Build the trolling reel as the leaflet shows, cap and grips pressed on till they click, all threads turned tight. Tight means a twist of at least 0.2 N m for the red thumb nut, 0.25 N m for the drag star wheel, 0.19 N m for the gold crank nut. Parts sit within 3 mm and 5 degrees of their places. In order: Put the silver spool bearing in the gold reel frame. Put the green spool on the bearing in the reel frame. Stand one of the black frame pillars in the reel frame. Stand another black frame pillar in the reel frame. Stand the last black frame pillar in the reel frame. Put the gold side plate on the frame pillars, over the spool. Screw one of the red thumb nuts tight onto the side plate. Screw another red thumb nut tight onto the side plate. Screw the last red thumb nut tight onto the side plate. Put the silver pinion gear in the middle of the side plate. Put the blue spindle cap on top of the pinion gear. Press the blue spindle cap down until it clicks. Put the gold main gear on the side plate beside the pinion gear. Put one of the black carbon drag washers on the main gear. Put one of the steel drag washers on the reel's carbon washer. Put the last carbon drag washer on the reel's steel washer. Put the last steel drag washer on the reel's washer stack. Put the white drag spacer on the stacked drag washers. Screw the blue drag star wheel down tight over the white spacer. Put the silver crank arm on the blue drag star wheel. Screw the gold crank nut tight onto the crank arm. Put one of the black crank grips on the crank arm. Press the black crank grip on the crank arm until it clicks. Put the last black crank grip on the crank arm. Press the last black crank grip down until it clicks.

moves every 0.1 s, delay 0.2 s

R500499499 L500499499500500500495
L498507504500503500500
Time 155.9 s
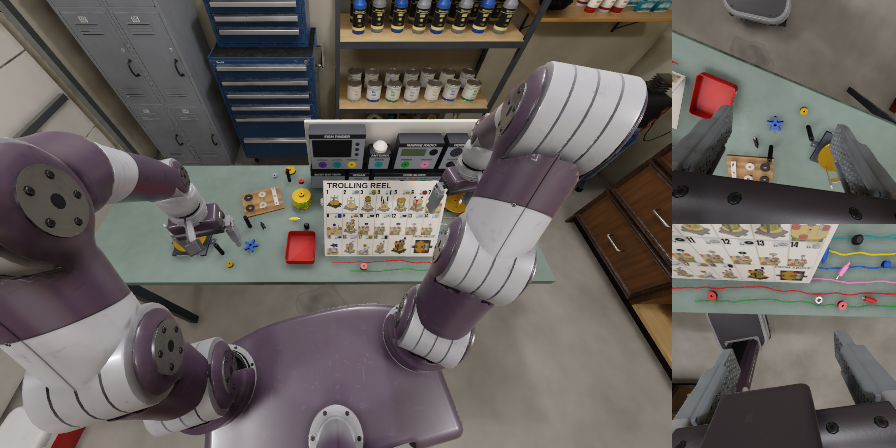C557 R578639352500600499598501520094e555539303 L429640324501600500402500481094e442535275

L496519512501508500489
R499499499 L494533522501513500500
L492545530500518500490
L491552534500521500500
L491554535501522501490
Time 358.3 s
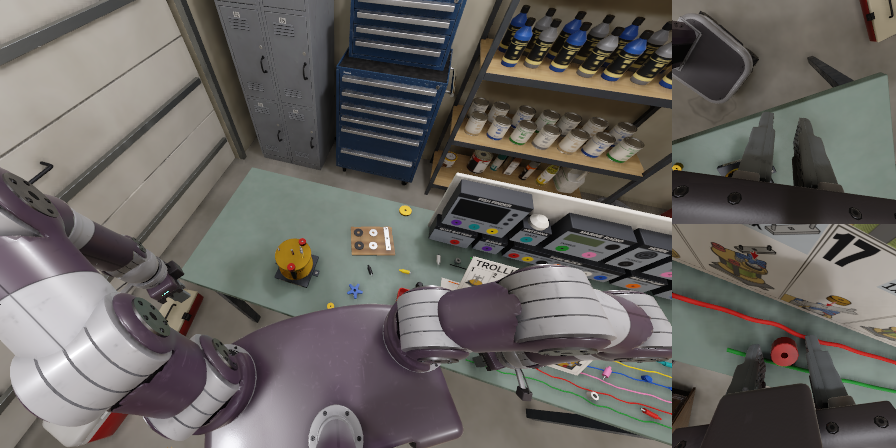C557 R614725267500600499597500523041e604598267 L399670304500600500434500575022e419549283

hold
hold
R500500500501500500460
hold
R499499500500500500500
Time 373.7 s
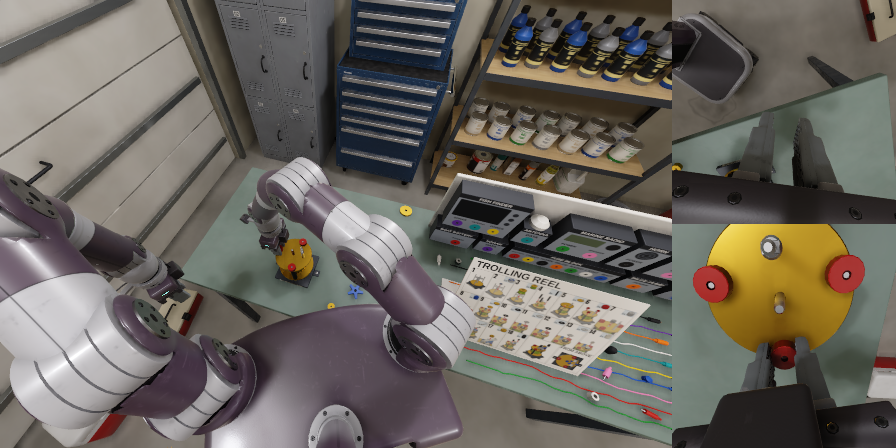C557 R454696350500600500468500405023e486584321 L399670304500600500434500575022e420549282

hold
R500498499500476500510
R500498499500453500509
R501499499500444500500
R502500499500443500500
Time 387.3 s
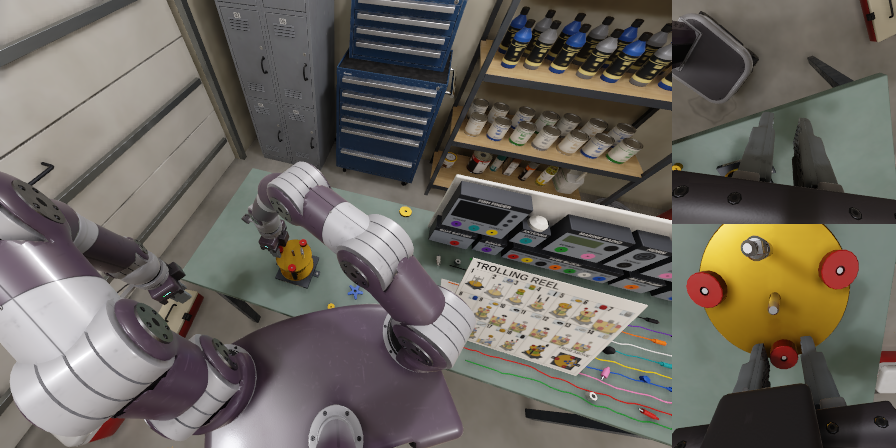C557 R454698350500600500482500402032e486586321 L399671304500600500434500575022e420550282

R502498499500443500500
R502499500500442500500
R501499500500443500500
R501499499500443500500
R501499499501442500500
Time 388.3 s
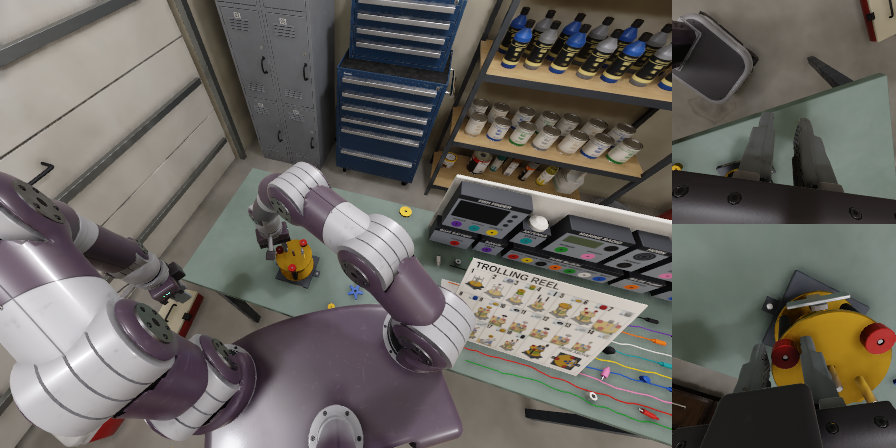C557 R454698350500600500592500539032e487586321 L399671304500600500434500575022e420550282

R501499500501443499500
R501499500500442500500
R502499499500442500500
R502499499501443500500
R501499499501443500500
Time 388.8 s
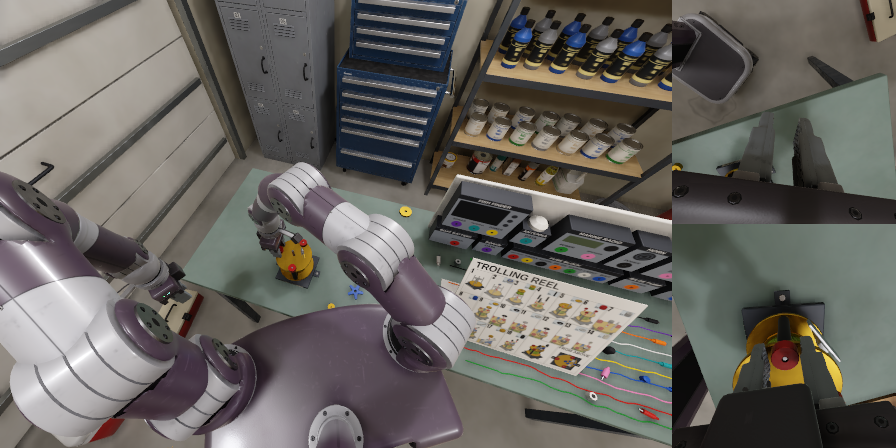C557 R454698350500600500510500599032e487586321 L399671304500600500434500575022e420550282

R501499499501443500500
R501499499500447500500
R501499499500466500500
R501499500
R501499500501498500500
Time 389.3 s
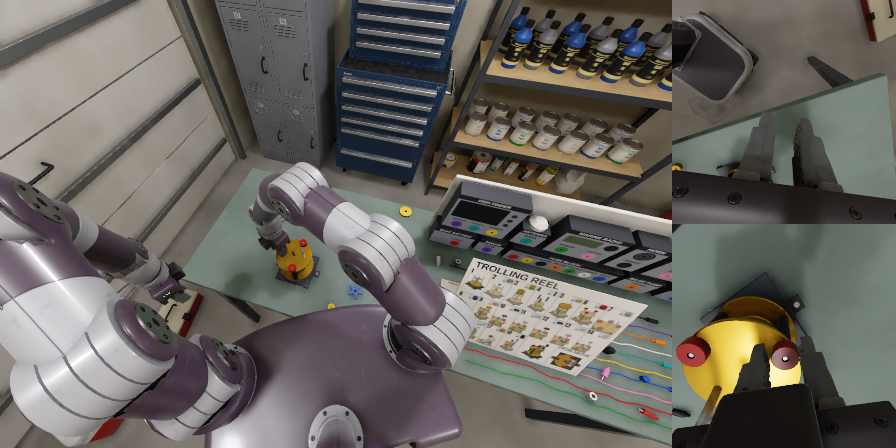C557 R454698350500600500419500559032e487586320 L399671304500600500434500575022e420550282

hold
hold
R501499499500500500483
hold
hold
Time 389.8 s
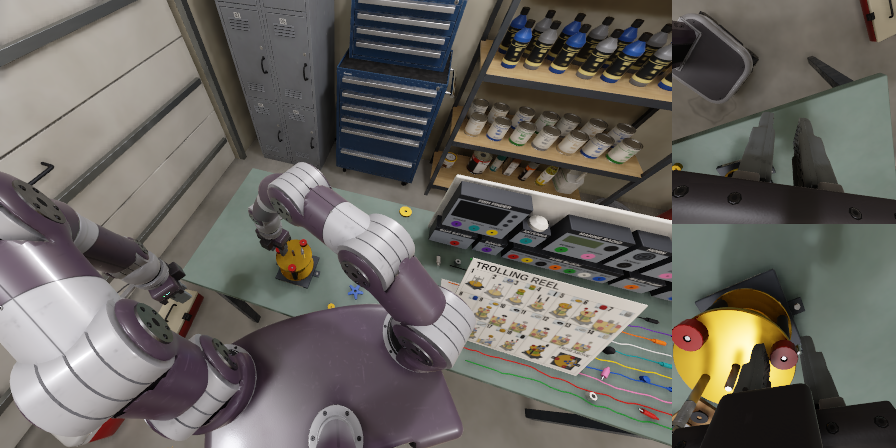C557 R454698350500600500413500549032e487586320 L399671304500600500434500575022e420550282

hold
R501499500500504500500
R501499499500523500500
R501499499500543501500
R501499499500552501500
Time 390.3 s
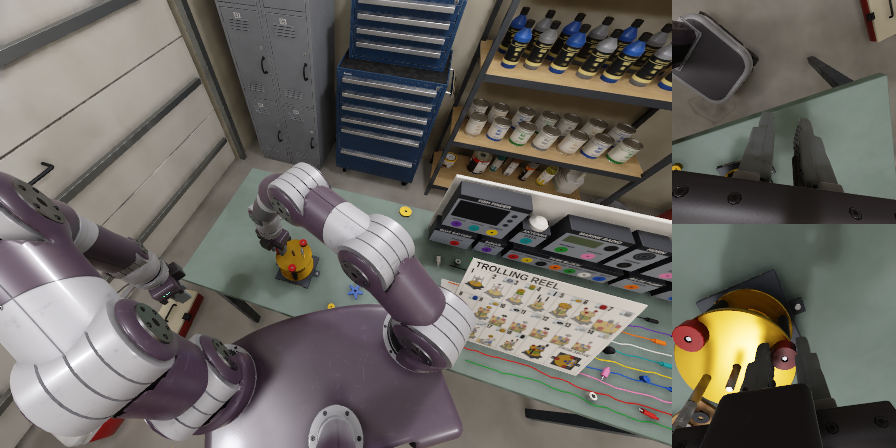C557 R454698350500600500414500551024e486586320 L399671304500600500434500575022e420550282

R501499499499554501500
R501499499499554501500
R502499499499554500500
R502499499499554500500
R502499499499554501500
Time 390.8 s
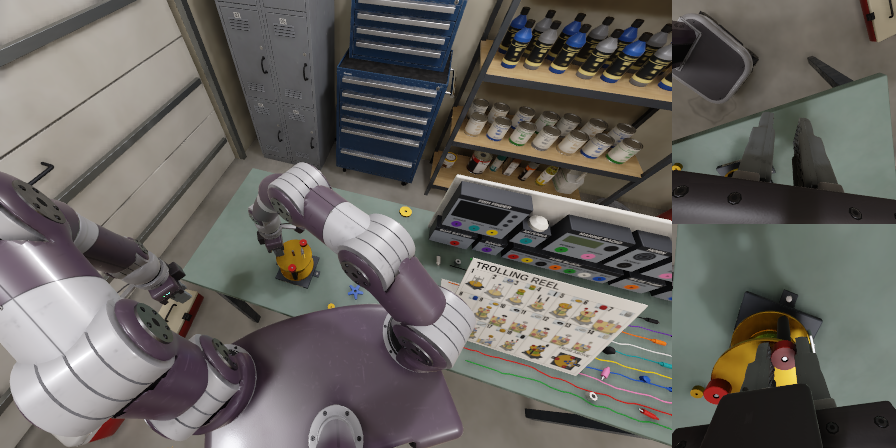C557 R454698350500600500487500599023e487586320 L399671304500600500434500575022e420550282

R501499499500554501500
R501499498499554501500
R501499498499554501500
R501499498499554501500
R501499498500555501500
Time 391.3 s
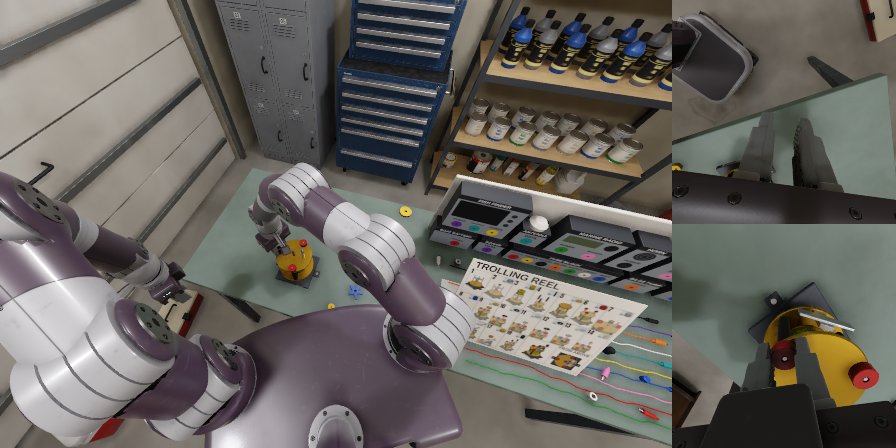C557 R454698350500600500577500564023e487586320 L399671304500600500434500575022e420550282

R501499498500555501500
R501499499499555501500
R501499500499552501500
R501499500500533501500
R501499499
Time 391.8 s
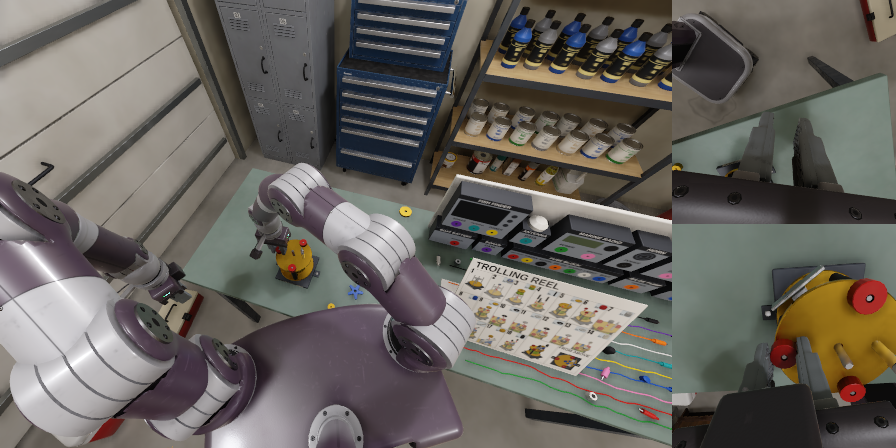C557 R454698350500600500595500470026e487586320 L399671304500600500434500575022e420550282

R501499499500502500500
hold
R501499499500501500500
R501499499500502500490
R501499499500508500500
R501499499500513500500
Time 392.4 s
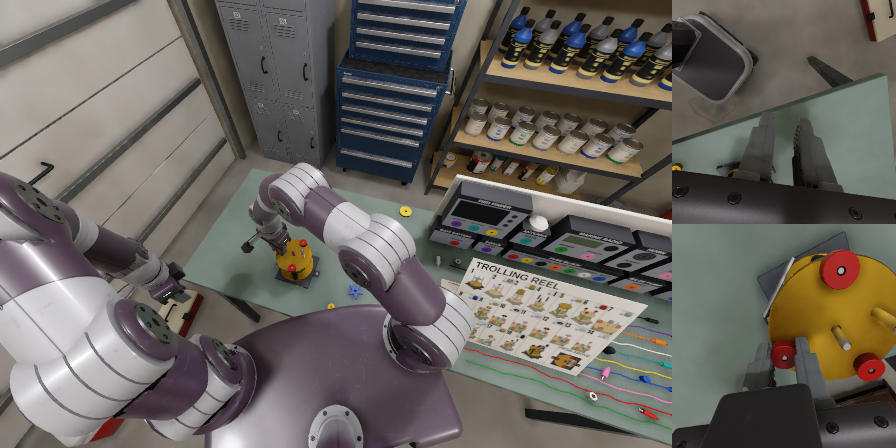C557 R454698350500600500583500444023e487586320 L399671304500600500434500575022e420550282

R501499499500510501500
R501499499500505501500
hold
hold
hold
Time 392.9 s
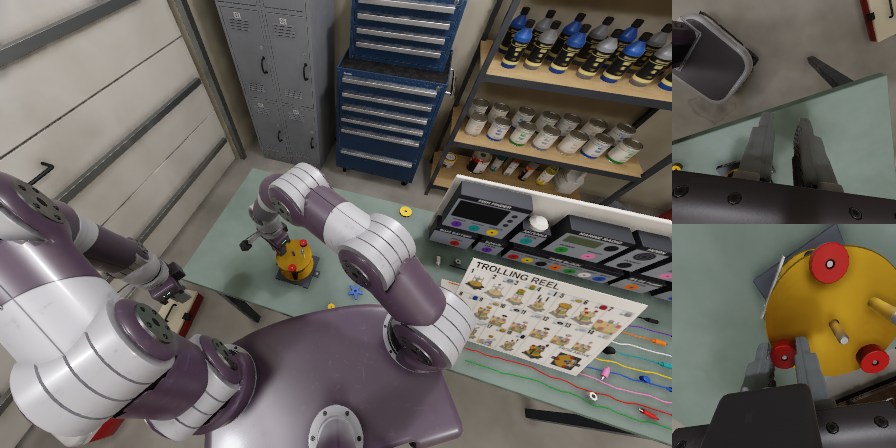C557 R454698350500600500576500435023e487586320 L399671304500600500434500575022e420550282

hold
R501499499500502500510
R501499499500502500509
hold
hold
R501491499
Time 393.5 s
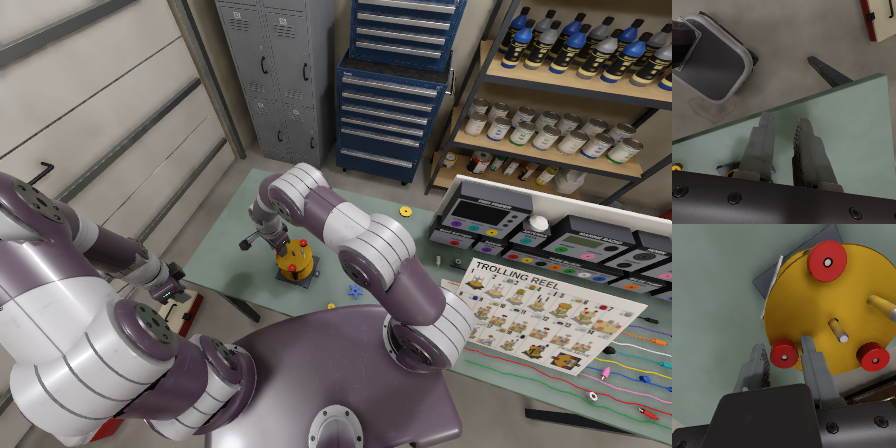C557 R454698350500600500575500434032e487586320 L399671304500600500434500575022e420550282

R501478499
R508464499
R521454499500501500500
R537457499500503500500
R552470499500504500500
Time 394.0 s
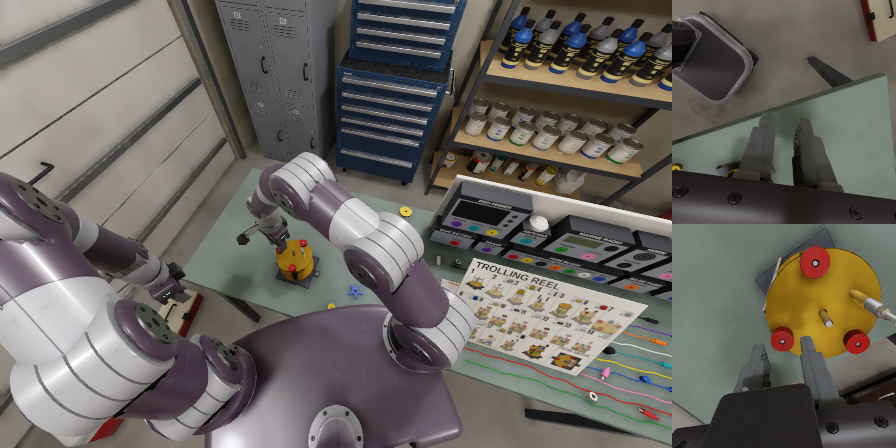C557 R456687350500600500574500433032e489579319 L399672304500600500434500575022e421550282

R562486498500504499500
R565499498500505499500
R566508498499505499500
R566512498499505499500
R565513498500505499500
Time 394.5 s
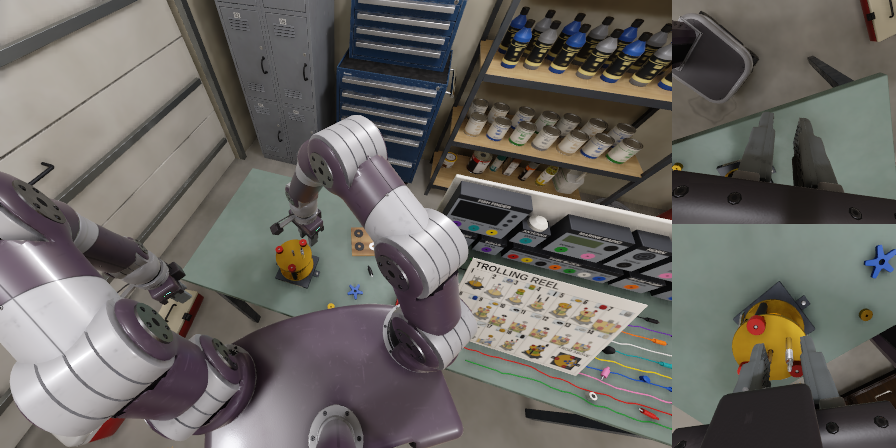C557 R484677349499600500569501427032e506562317 L399671304500600500434500575022e420550282

R565514498500505499500
R566514497500505499500
R566514498501505499500
R566514498501505498500
R566514497500505498500
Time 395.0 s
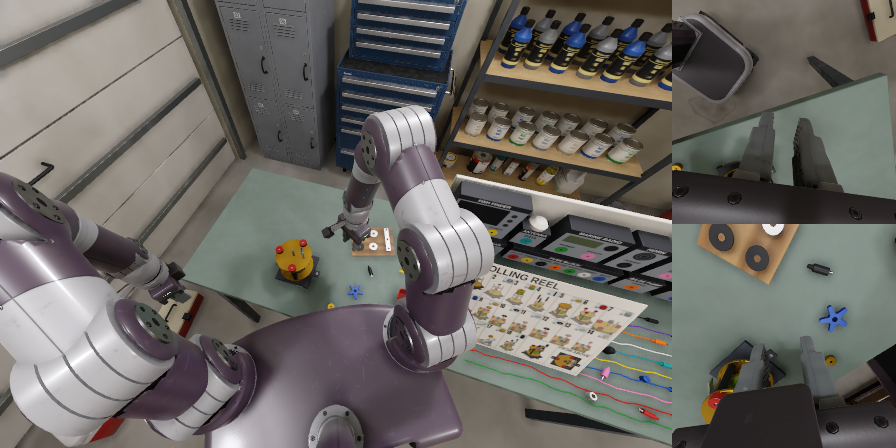C557 R518685348499600500562501421032e524562324 L399671304500600500434500575022e420550282

R565514497500505499500
R565513498500505499500
R566513497500505499500
R566514497500505499500
R566514497500505498500
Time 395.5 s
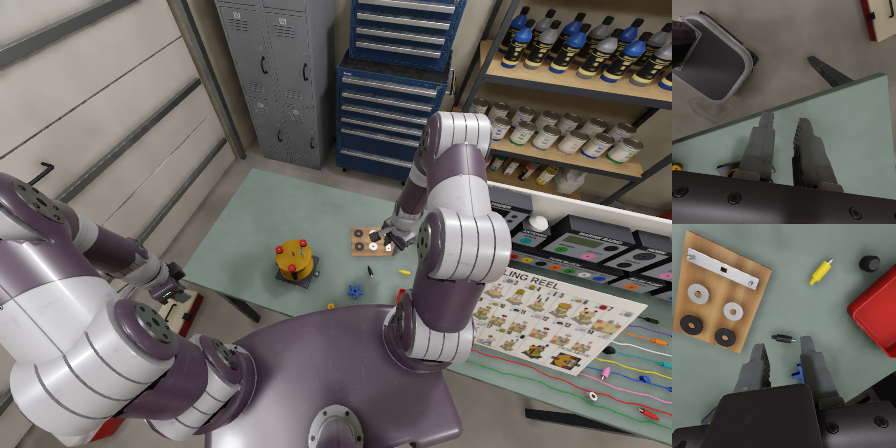C557 R552692346499600500554500416032e547566328 L399671304500600500434500575022e420550282

R565514497500505498500
R565514497500505499503
R565513497500505499500
R565513497500505498500
R565514497500505498500
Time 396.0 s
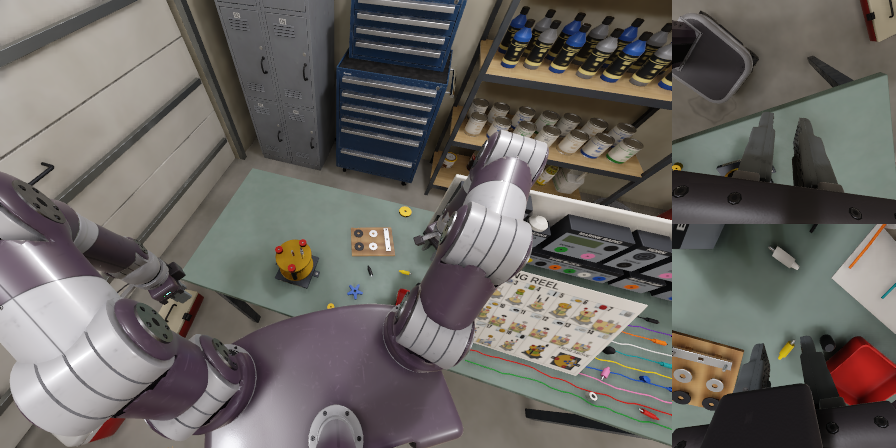C557 R586700345498600500546501411032e572575327 L399671304500600500434500575022e420550282

R557519497500504499500e536526495 Le500500499
R544527498500503499500
R531530504500502498500
R521526512
R512517513
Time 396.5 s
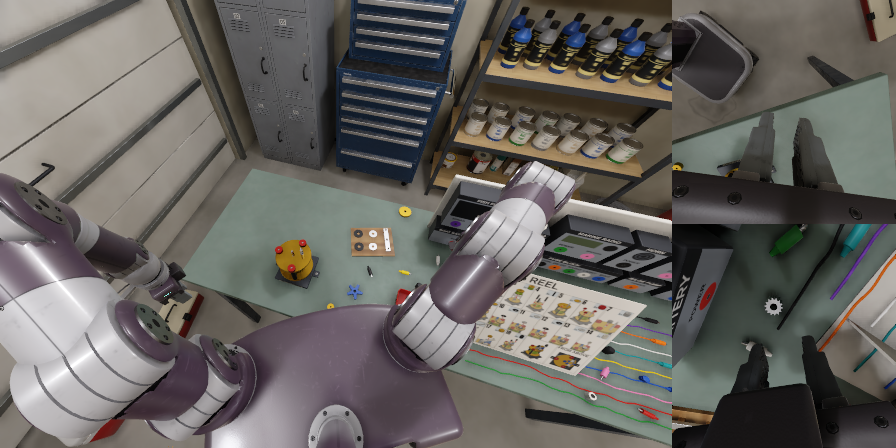C557 R613711345498600499540500408035e591589323 L399672304500600500434500575022e419551282

R505508507
hold
hold
hold
hold
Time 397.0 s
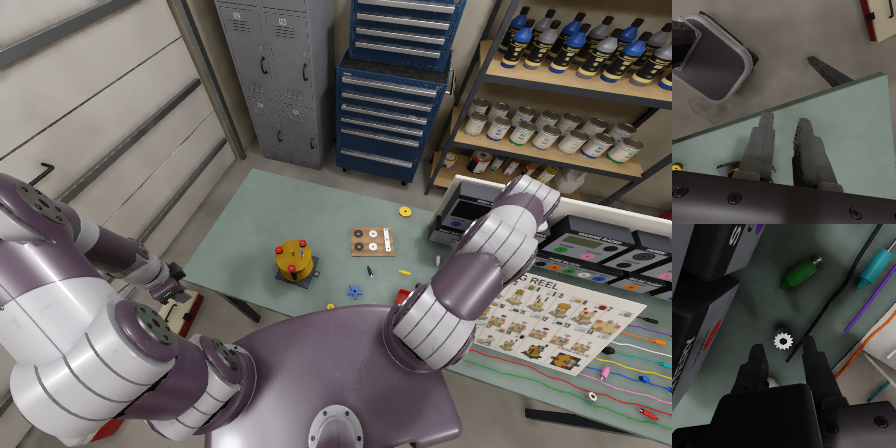C557 R618718349500600499539499408035e594600324 L399672304500600500434500575022e419551282

R499499499
R498499499
hold
hold
hold
R499510499 Le504503496
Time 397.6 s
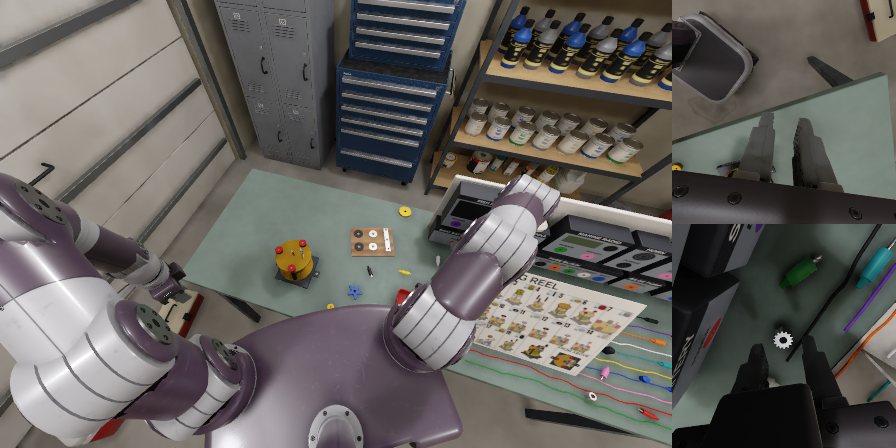C557 R618718349500600499539499408035e594599325 L399672304500600500434500575022e419551282

R499521500501500500500
R499522500
R500517500
R499510498
hold
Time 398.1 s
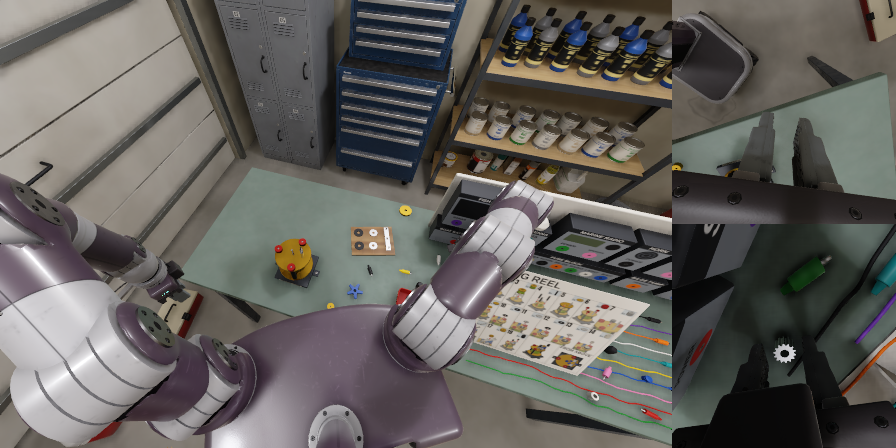C557 R618724349500600500540500408035e594604325 L399670304500600500434500575022e420550281

hold
R499499499
R499499499500500500465
hold
hold
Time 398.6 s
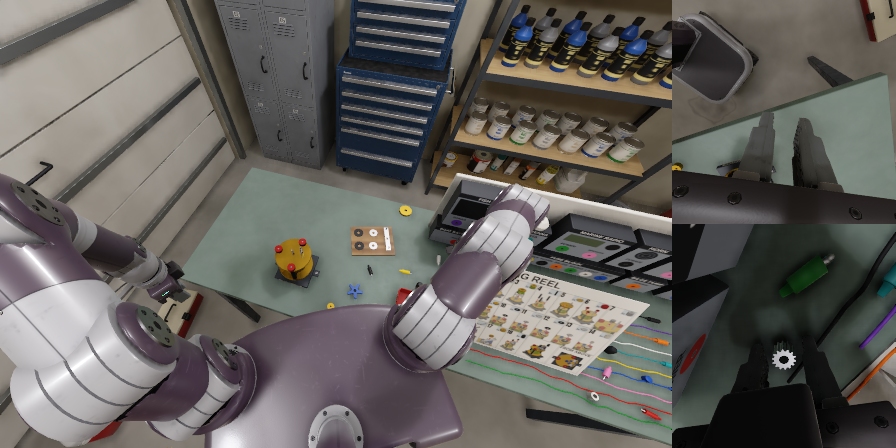C557 R618726349500600500539500408035e595607325 L399670304500600500434500575022e420550281

hold
R500496499
R499484498
R497469496
R491456489
R483449483
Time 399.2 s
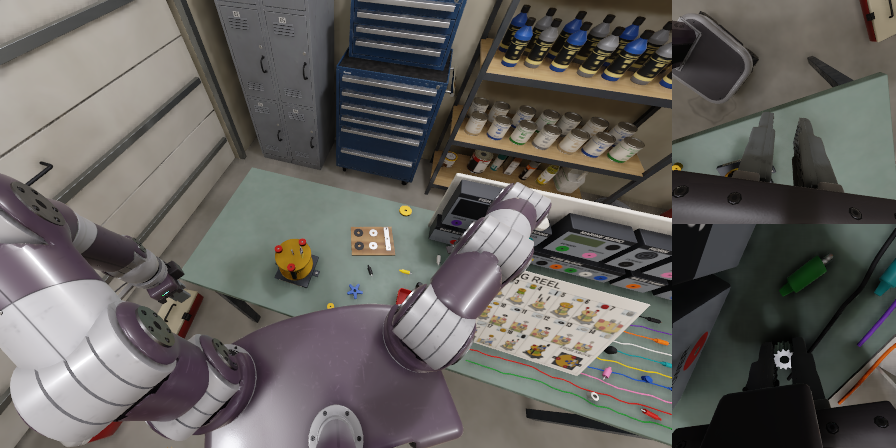C557 R618723349500600500539500408018e594604325 L399670304500600500434500575022e420550281

R466455487
R450466494
R440476498499501501500
R435482499
R434486499
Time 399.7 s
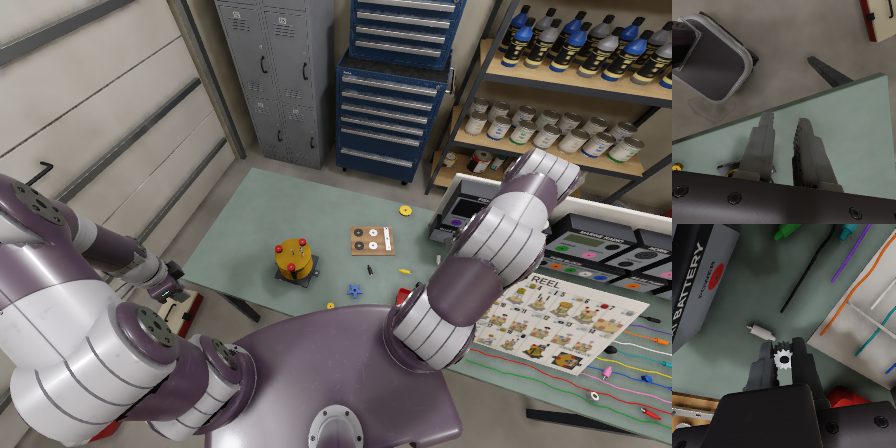C557 R604701345501600501539500408018e585580323 L399670304500600500434500575022e420550281

R434486499
R433485498
R433485498
R433486498500501502500
R433486499
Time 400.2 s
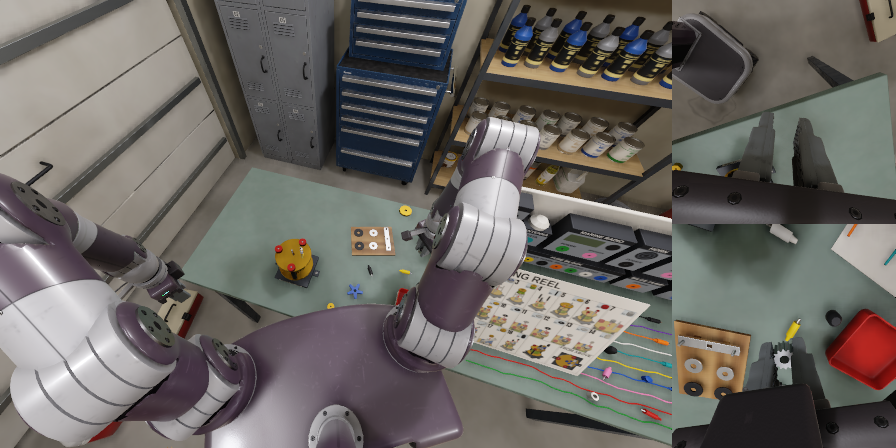C557 R570693345501600500538499408018e563568327 L399670304500600500434500575022e421550281

R434486499
R434485498
R434485498
R434485497
R433485498500501502500
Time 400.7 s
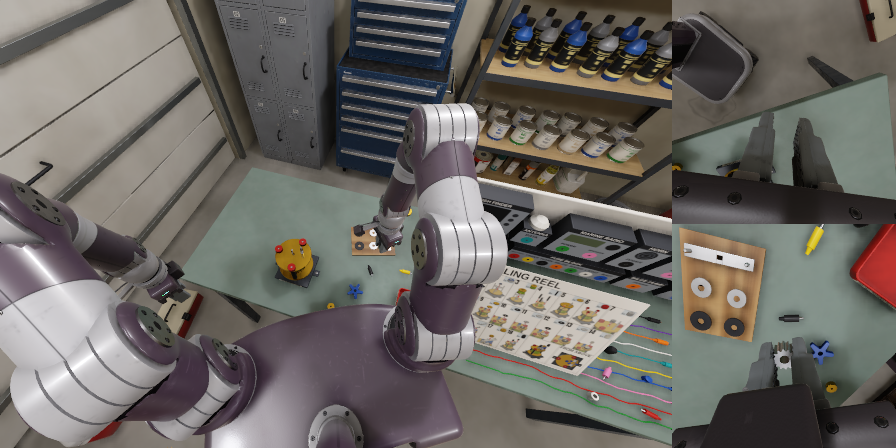C557 R536685345501600500537500407018e537561325 L399670304500600500434500575022e421550281

R434485499
R434486499
R434486498
R434486498
R435489498
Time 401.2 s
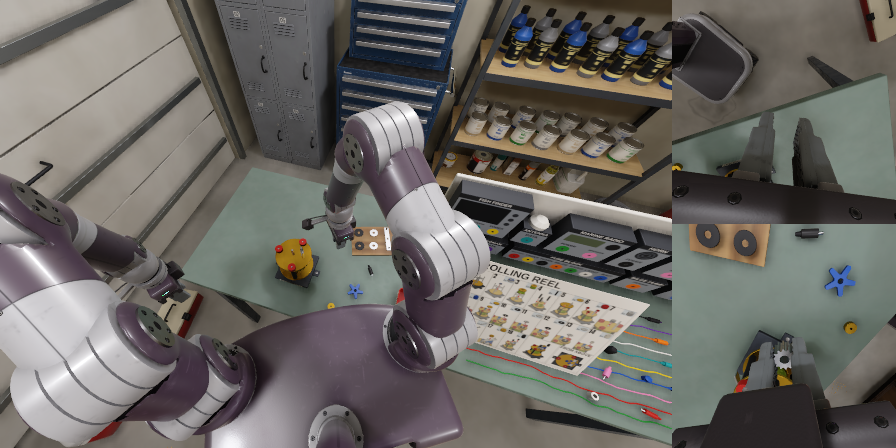C557 R501678346501600500536500407018e515558318 L399670304500600500434500575022e421550281

R440500499
R449513499
R469524499500501501500
R489528499
R500519499
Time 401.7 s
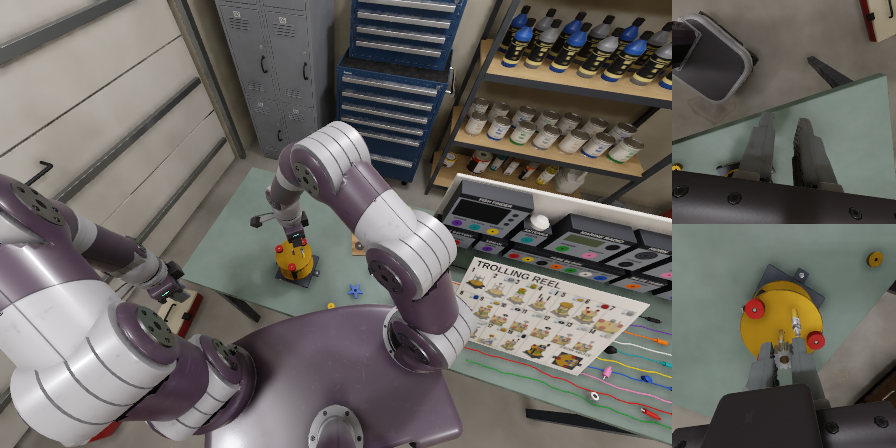C557 R469677346501600500537499407018e499564315 L399670304500600500434500575022e421550281

R502507499
hold
hold
R500499499
hold
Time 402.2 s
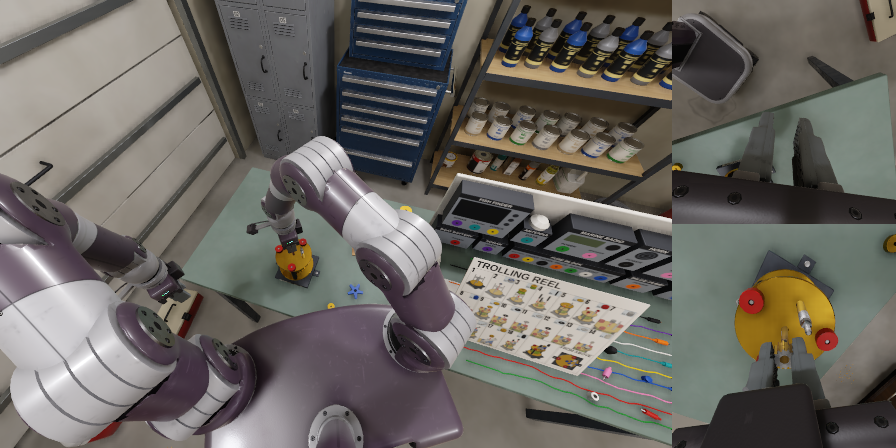C557 R466685346500600500536500407018e495570317 L399670304500600500434500575022e421550281

R501502499 Le504503496
R502506499500499501500
R502509499
R501511500
R501510499
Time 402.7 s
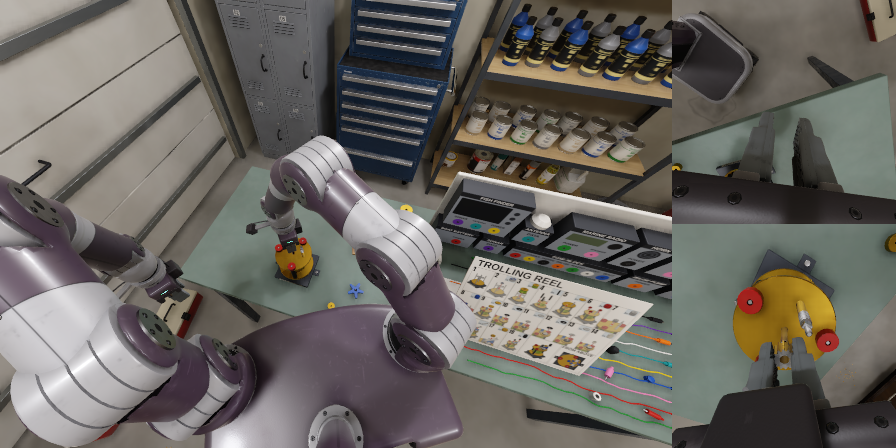C557 R466684346500600500536500407018e495570317 L399668304500600500434500575022e422549280

R501504499
hold
hold
hold
hold
hold
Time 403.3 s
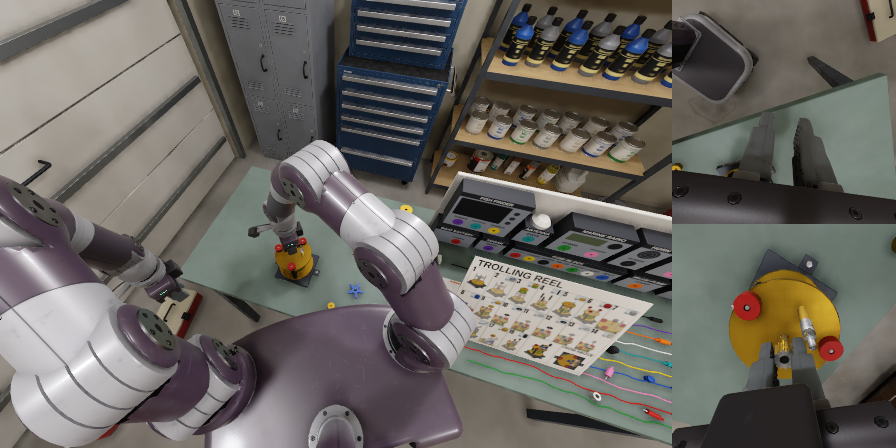C557 R466688346500600500537500407018e494573318 L399668304500600500434500575022e422549280

R502499499
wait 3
R501507500
R501515500
R501516499
R501511499
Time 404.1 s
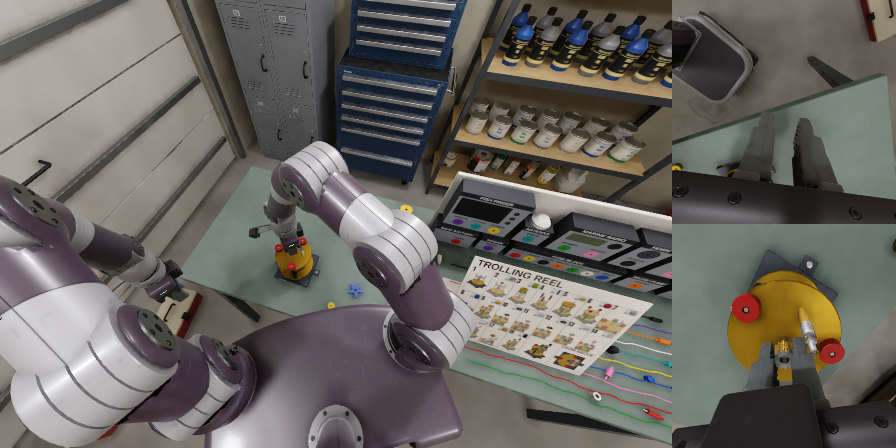C557 R466690346500600500537500407018e494574319 L399668304500600500434500575022e422549280

R501505499
hold
hold
hold
R501500499500500500510
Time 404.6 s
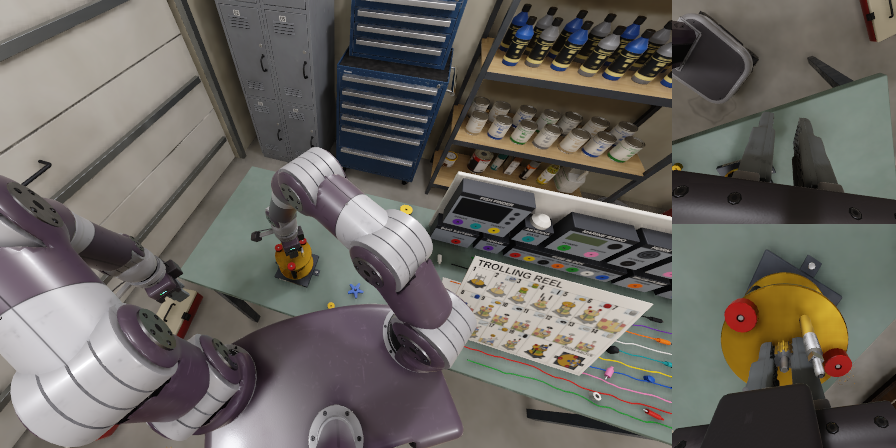C557 R466694346500600500537500407018e492578320 L399668304500600500434500575022e422549280

R501500499500500500507
hold
hold
R502497500
R502484500
R501469499
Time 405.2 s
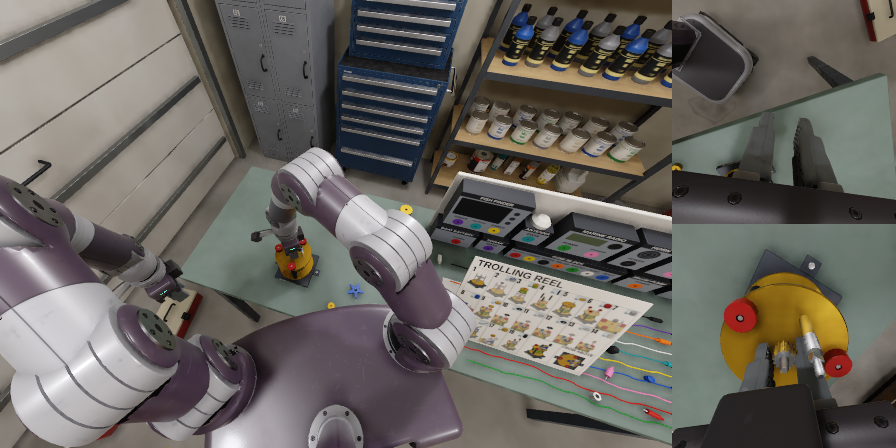C557 R466695346500600500537500407025e492578320 L399668304500600500434500575022e422549280

R502452498
R507443499
R528452498
R549468497500500499503
R561482496
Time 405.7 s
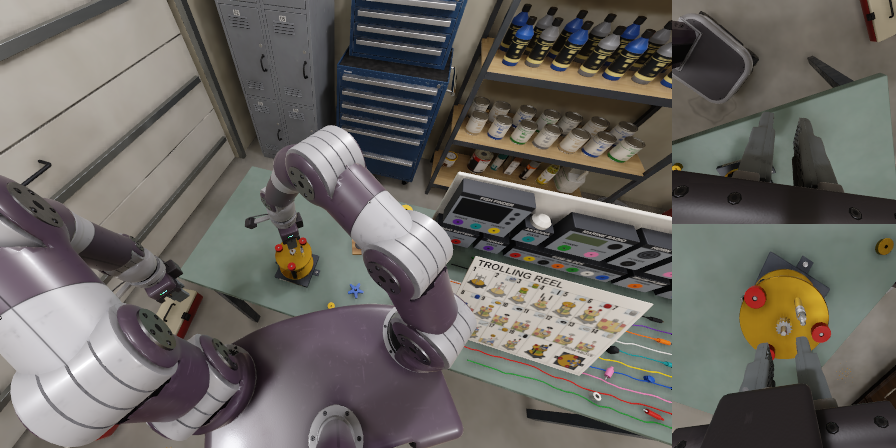C557 R469674346499600501537501407025e498564315 L399668304500600500434500575022e422549280

R566489496
R567492495
R567492494
R567492492
R568492490
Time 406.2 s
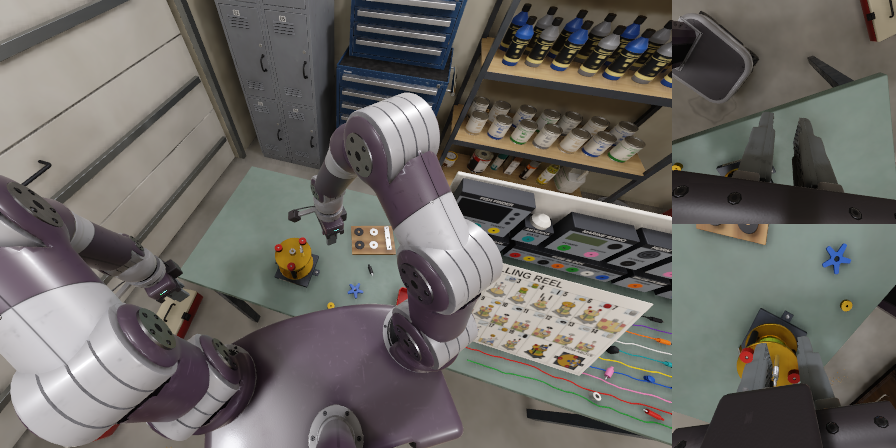C557 R500665343499600501537501407028e517550310 L399668304500600500434500575022e422549280

R567492487
R567492485500499498503
R566492485
R566492484
R565492482
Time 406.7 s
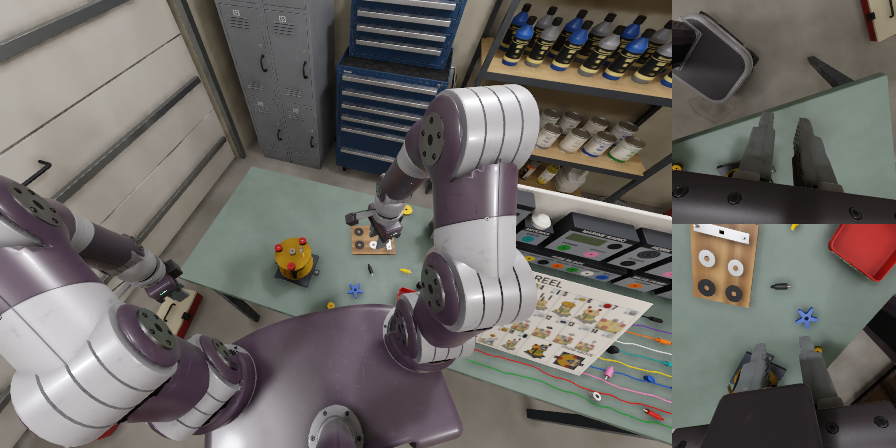C557 R535661337499600501537501407031e537543304 L399668304500600500434500575022e422549280

R565491480
R564491477499499498500
R564492475499499498503
R563492474
R562492473
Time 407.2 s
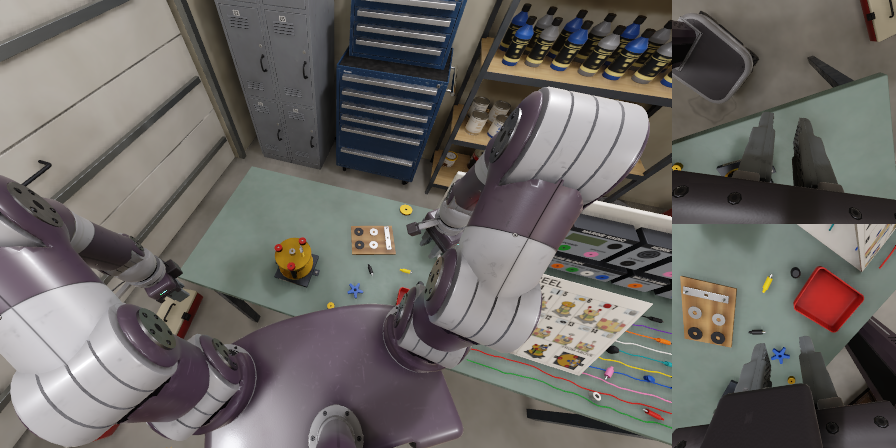C557 R568657327498600501538502408032e551540295 L399668304500600500434500575022e422549280

R562493471
R560496469
R559499467498500498500
R558501465
R557506463
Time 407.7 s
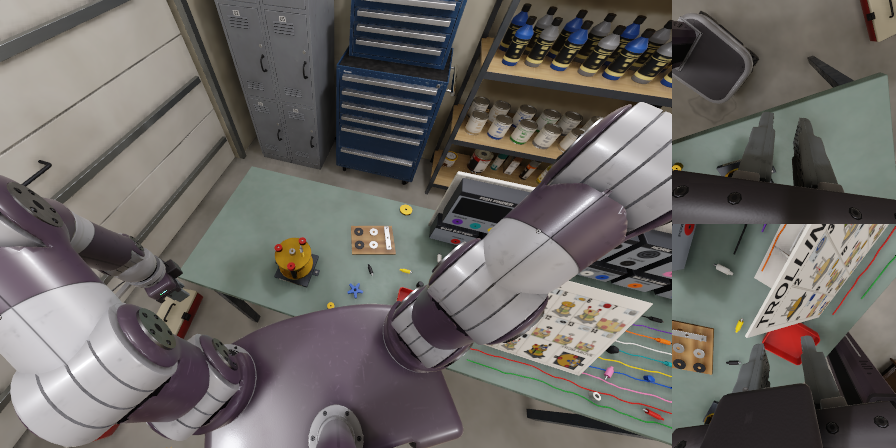C557 R600654312498600502538502408034e564541289 L399668304500600500434500575022e422549280

R555511462499499498500
R553515461
R551518461
R549520459
R548521458
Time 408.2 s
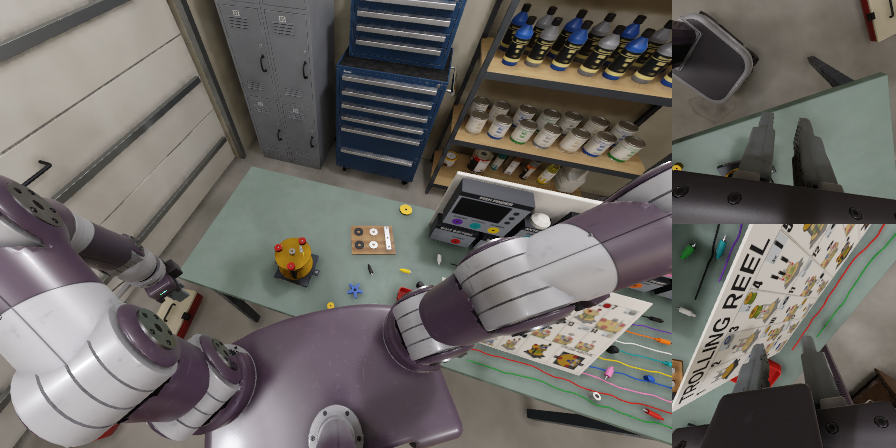C557 R629659293499600501539501408034e583548282 L399668304500600500434500575022e421549280

R547521456
R546520456
R546520456
R544520457
R536516464
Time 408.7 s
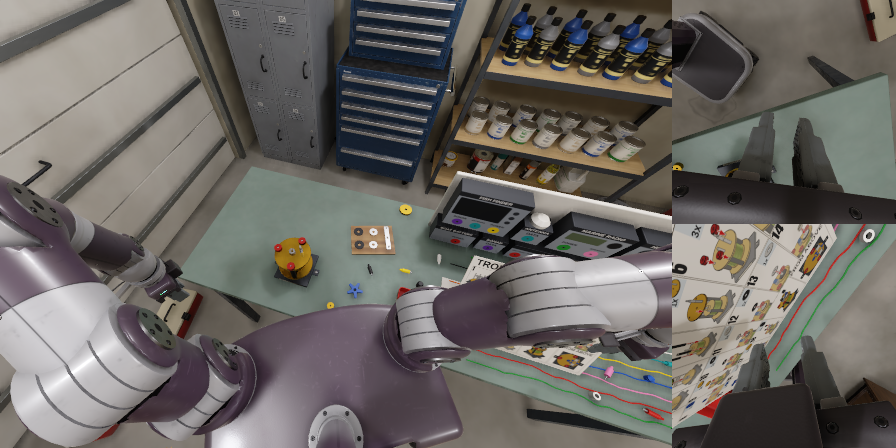C557 R654670270499600501539502408034e601564272 L399668304500600500434500575022e421549280

R526512473
R514506485
R504502495499499499500
R500499500
hold
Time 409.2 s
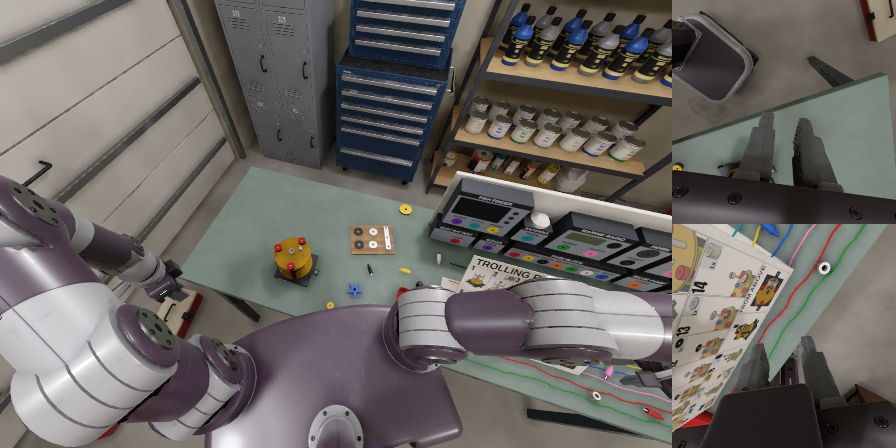C557 R668677256499600501539501408034e611580263 L399668304500600500434500575022e421549281

hold
hold
R499500500
R498500501
hold
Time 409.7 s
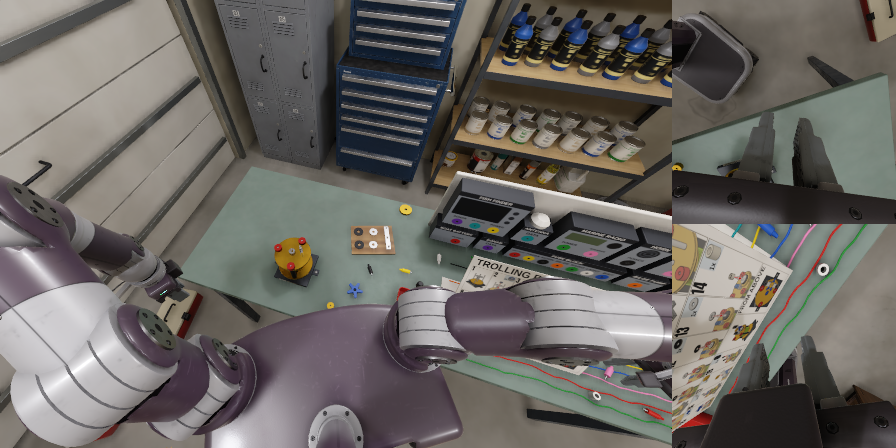C557 R668677256500600500540500408034e611580263 L399668304500600500434500575022e421549281

hold
hold
B499497500
B497489500
B494478500
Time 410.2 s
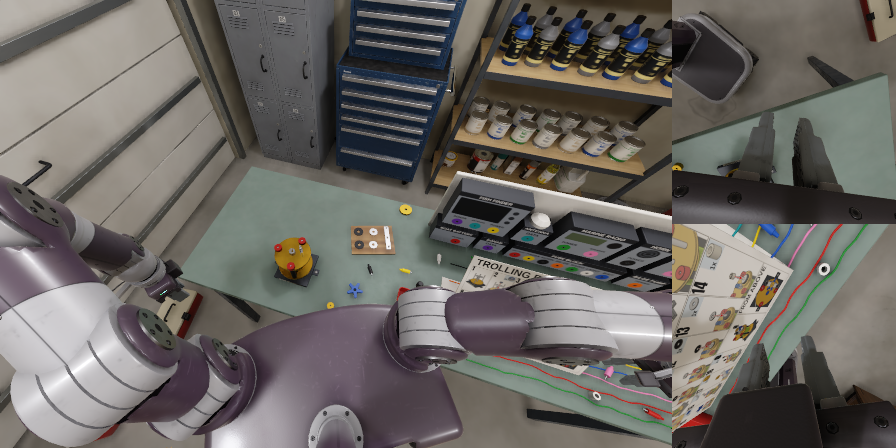C557 R668677256500600500540500408034e612580263 L399668304500600500434500575022e422549280

B491466500
B488456500
B486448500
B484443500
B484441500
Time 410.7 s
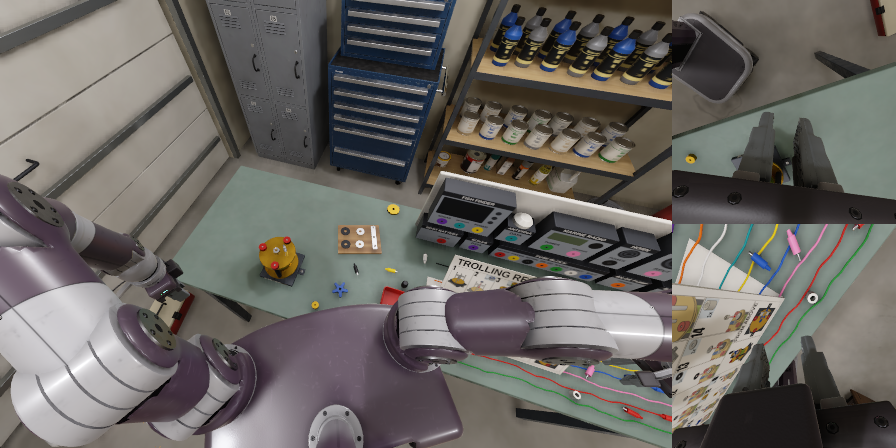C557 R669677256500600500540500408034e610580263 L400668304500600500434500575022e420549281

B484441500
B485443500
B486447501
B487455501
B490464500
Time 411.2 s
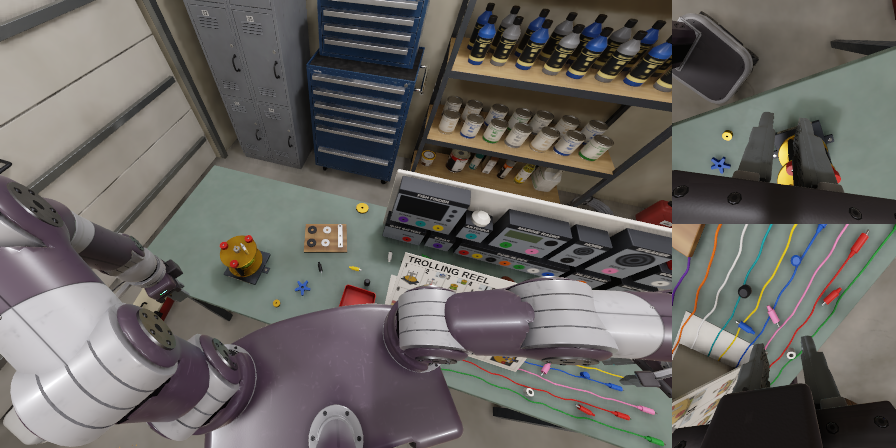C557 R668677257500600500540501408034e608580263 L398668304500600500434500575022e418549281

B493474500
B496486500
hold
hold
hold
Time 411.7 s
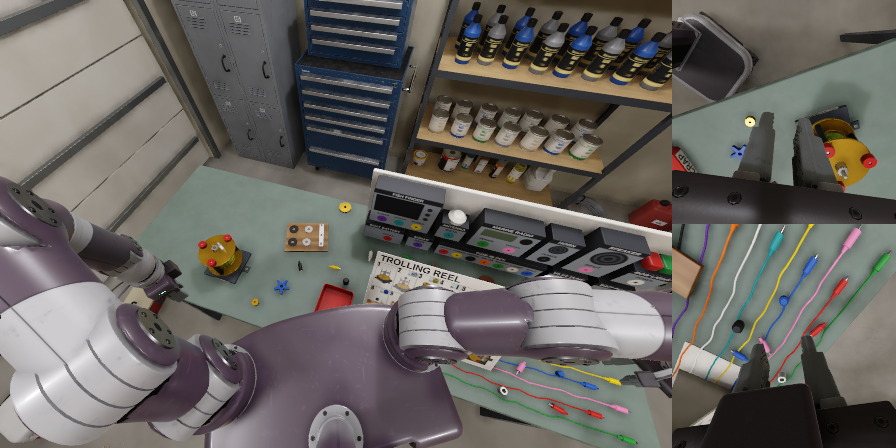C557 R666677256499600500540501408034e609579263 L397668304500600500434500575022e418549281

hold
hold
hold
hold
hold
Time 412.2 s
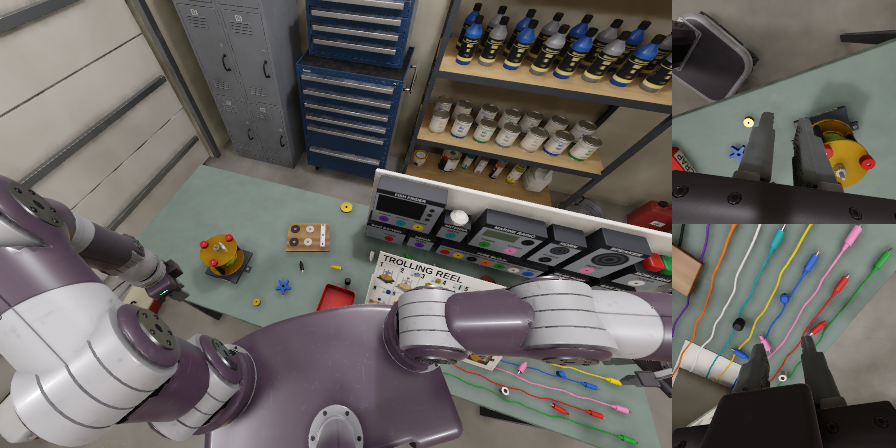C557 R668677256500600500540500408034e611580263 L399668304500600500434500575022e421549280

hold
R498511500
R499525500
R498541500
R498550500
